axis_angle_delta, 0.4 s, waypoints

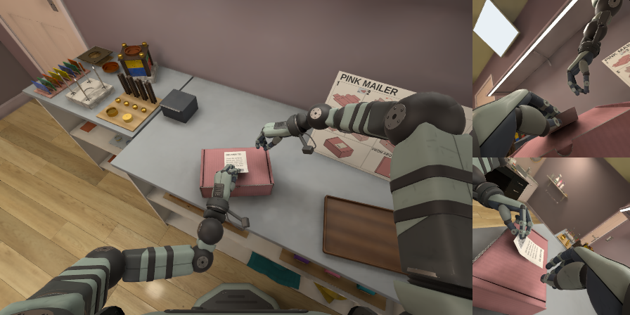R 575 -97 135, -3 22 -98, 30 93 20, 2, tips 13 38 105, 17 62 106, 4 42 105, -11 43 102. L 501 0 105, 78 -41 -47, -57 -14 -81, 0, tips 12 -35 104, 20 -42 105, 4 -44 105, -8 -37 47. Base. Head 0 54. Camera 128 -1 709, 58 0 -81, 0 -100 0

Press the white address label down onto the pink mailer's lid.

right position: 0.4 3.8 -0.6; rotation: 0.98 0.20 -0.01 0.5; gripper: 0.1; thumb: -0.1 -0.1 0.0; index: 0.0 -1.1 0.0; middle: -0.1 0.0 0.0; ring: 0.0 0.0 0.0
left position: 0.0 0.1 0.0; gripper: 0.1; thumb: 0.2 -1.7 -0.8; index: -0.3 0.9 -0.4; middle: 0.0 0.8 -0.4; ring: 0.0 0.0 0.0
base: 0.0 0.0 0.0
